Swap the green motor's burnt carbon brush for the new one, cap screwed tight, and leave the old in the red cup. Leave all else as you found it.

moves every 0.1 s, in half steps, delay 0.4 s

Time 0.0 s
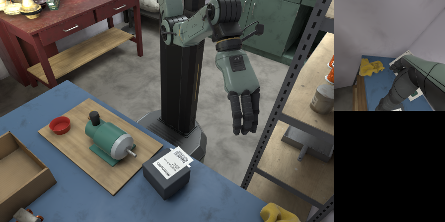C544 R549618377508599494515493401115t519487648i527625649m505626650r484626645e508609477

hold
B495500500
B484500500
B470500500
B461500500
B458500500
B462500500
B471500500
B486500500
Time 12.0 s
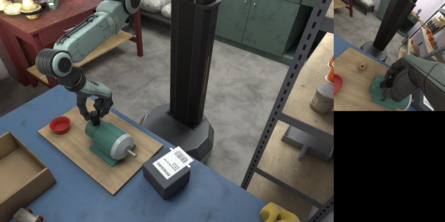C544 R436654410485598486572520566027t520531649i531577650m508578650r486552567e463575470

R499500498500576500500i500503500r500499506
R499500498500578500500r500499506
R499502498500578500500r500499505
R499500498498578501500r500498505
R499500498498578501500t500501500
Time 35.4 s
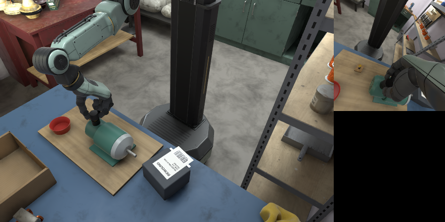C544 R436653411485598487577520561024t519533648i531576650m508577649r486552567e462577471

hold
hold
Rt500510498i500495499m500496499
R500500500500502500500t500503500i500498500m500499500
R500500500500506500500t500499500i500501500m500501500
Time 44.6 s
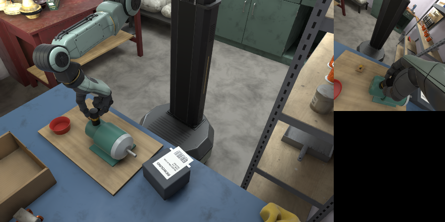C544 R436650411483598488579521557023t520535648i531577650m507578650r486552567e463578472

R473496493499558498500
R466500491499558496500
R462502490499558496500
R462502490499556496500
R462504490497556497500
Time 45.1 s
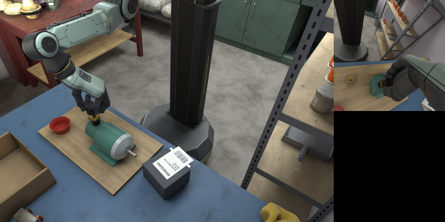C544 R433645410480598499598520508023t520535648i531577650m507578650r486552567e459583477

R460504491498558499500
R460504491498558499500
R460504491496558499500
R462510492496556499500
R465520494498556501500
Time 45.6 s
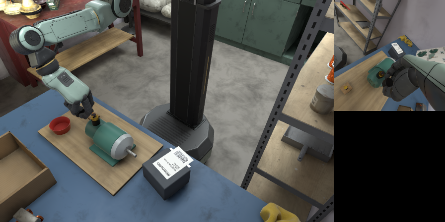C544 R424646407485599509587517454023t520535648i531577650m507578650r486552567e453584482

R469540494498558501500
R477562494496558501500
R482580497497558503500
R487590498497556503500
R489590497499552502500
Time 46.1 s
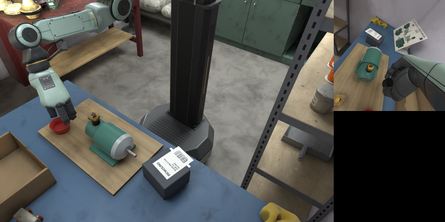C544 R413648405494599513549515414023t520535648i531577650m507578650r486552567e452589488

R489586499499548502500
R491570498497536503500
R496554501499522502500
R500534500499510502500
R502522499
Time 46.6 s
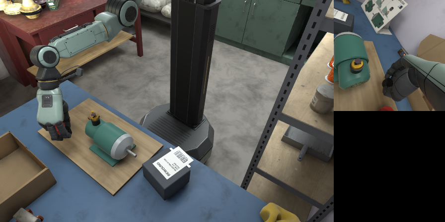C544 R409670404502599514497514401023t520535648i531577650m507578650r486552567e457597493

R500512500t503517495i498487496m501491496
R500506500
R500502500501500502500
hold
Rt503515497i497489497m500493497
